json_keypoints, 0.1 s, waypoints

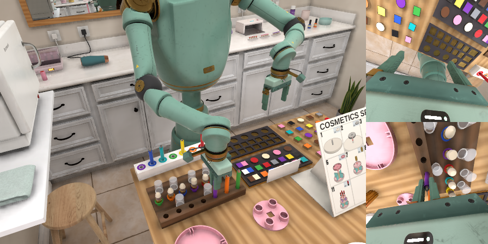R 517 -276 92, 0 0 -100, -98 18 0, 13. L 377 162 171, -1 0 -100, 0 -100 0, 110. Base. Camera 951 -650 713, -71 44 -55, 56 83 -6
{"right": {"points": [516.9, -275.5, 211.7, 532.6, -278.8, 91.7, 500.7, -272.8, 91.7]}, "left": {"points": [378.0, 162.7, 290.6, 377.0, 97.2, 170.9, 377.0, 227.2, 170.3]}, "base": [0.0, 0.0, 0.000]}

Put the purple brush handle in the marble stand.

{"right": {"points": [515.8, -276.7, 250.0, 525.6, -278.8, 130.0, 505.9, -275.1, 130.0]}, "left": {"points": [377.3, 161.9, 290.9, 377.3, 96.9, 170.9, 377.3, 226.9, 170.9]}, "base": [-0.3, 0.0, 0.001]}
